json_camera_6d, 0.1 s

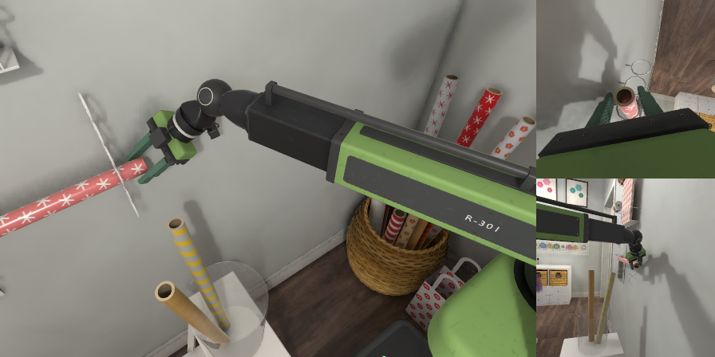R -293 -24 815, -74 52 42, 51 85 -16, 50. Camera 1719, -2 -67 -74
{"arm": {"position": [-0.293, -0.024, 0.815], "rotation": [0.441, -0.094, 0.893, 0.508, 0.846, -0.162], "gripper": 0.050}}

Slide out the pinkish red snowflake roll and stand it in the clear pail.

{"arm": {"position": [-0.307, -0.018, 0.809], "rotation": [0.439, -0.093, 0.894, 0.506, 0.847, -0.161], "gripper": 0.050}}
